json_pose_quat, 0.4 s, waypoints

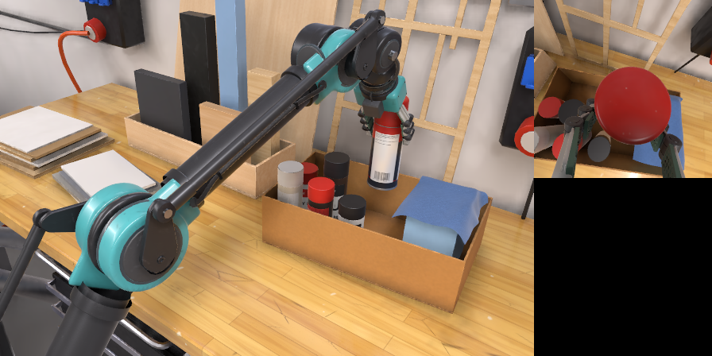R 901 507 285, 36 43 -83, 77 -64 0, 65. Camera 542 -395 714, 10 86 -50, 99 -12 0
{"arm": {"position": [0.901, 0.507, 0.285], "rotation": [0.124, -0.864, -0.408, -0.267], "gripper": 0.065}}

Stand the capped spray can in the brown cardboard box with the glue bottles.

{"arm": {"position": [0.900, 0.508, 0.216], "gripper": 0.054}}
